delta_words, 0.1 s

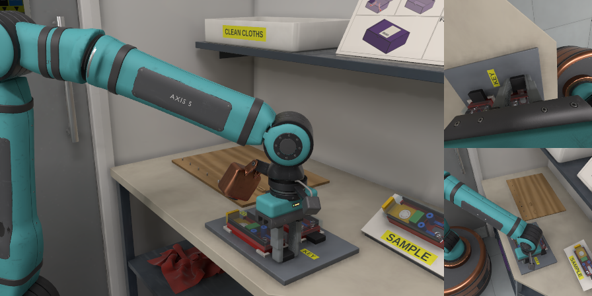R 113 454 759, 0 100 0, -84 0 -55, 29. Camera 482, -1 31 95, 100 2 0

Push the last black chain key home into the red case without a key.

R left 3 away 6 close 8
